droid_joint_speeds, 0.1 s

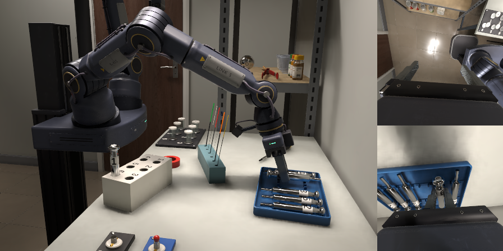R joints 27 58 23 65 -53 43 -158, 662 -360 30, 33 -5 -94, 15 99 0, 18. L joints 65 -22 6 79 -8 105 -62, 151 469 457, 0 0 -100, 0 -100 0, 110. Torso joints 564. Base. Camera 508 -1163 362, -12 96 -25, 99 13 0

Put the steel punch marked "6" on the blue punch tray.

[0.00, 0.04, -0.02, -0.01, -0.02, -0.04, 0.01, 1.00, 0.00, 0.00, 0.00, 0.00, 0.00, 0.00, 0.00, 0.00, 0.000, 0.000, 0.000, 0.00]
